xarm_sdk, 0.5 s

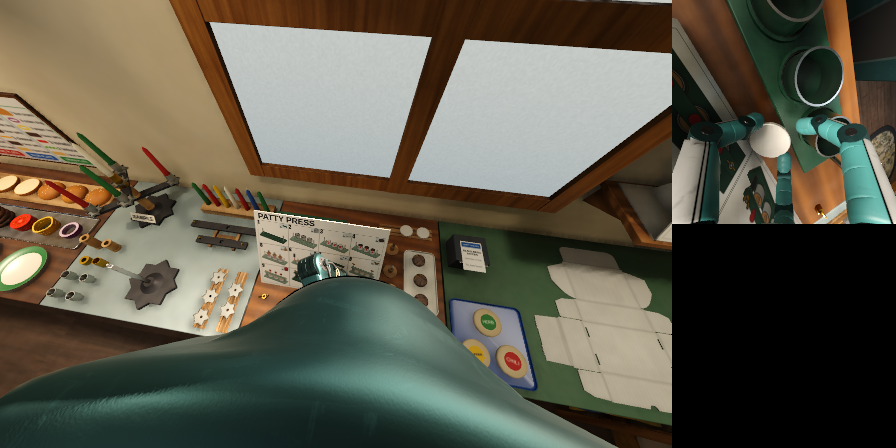R 247 51 44, -34 0 -94, -60 77 22, 48, tips 0 -36 152, 22 12 149, -32 18 152. Base. Camera 97 11 838, 50 9 -86, 17 -99 0
arm.set_servo_cartesian([247.5, 50.7, 43.9, 166.8, -15.2, -138.8])
arm.set_gripper_position(278)
arm.move_thumb(0.0, -35.6, 152.4)
arm.move_index(21.6, 12.5, 149.0)
arm.move_middle(-31.8, 18.4, 152.1)
base.move(0.0, 0.0, 0.0)

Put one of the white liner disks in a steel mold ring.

arm.set_servo_cartesian([220.3, 53.8, 98.4, 171.1, -8.5, -133.0])
arm.set_gripper_position(218)
arm.move_thumb(0.0, -31.7, 151.4)
arm.move_index(27.4, 15.9, 151.7)
arm.move_middle(-27.2, 15.6, 151.5)
